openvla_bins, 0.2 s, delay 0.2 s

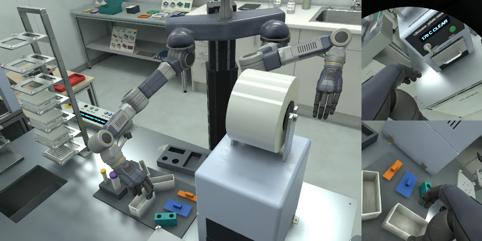R -148 258 1065, 9 82 57, 86 22 -45, 63, tips 15 8 124, 24 86 125, 6 86 125, -10 40 66, -21 39 60. L 499 -51 1048, 8 82 57, 47 -53 70, 96, tips 15 12 123, 21 -106 124, 4 -106 125, -13 -107 122, -28 -104 102. Base. Camera 898, -8 -82 -57

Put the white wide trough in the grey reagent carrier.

128 129 128 128 128 128 168 128 128 128 128 128 128 128 128 128 128 128 128 128 128 128 128 128 128 128 128 128 255 128 128 128 128 128 128 128 128 128 128 128 128 128 128 128 128 128 128
